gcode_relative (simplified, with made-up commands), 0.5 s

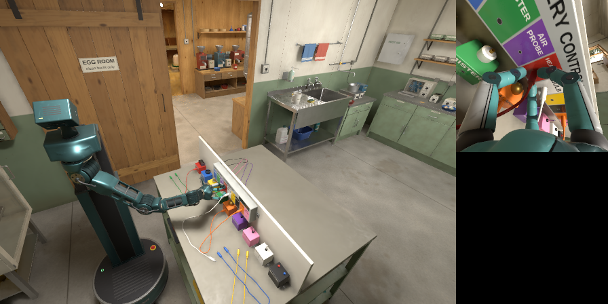R 279 660 1021, 2 97 -26, 87 11 49, 26, tips 0 -21 153, 17 10 152, -21 12 153. Base. Camera 1101 193 1943, -71 43 -56, 50 87 3

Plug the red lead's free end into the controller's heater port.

G91 G1 X-0.5 Y-30.7 Z21.1 A0.0 B0.0 C0.0 S25.2
M100 (index) -1.7 -0.8 -0.3
M100 (middle) 2.5 -1.3 -0.2
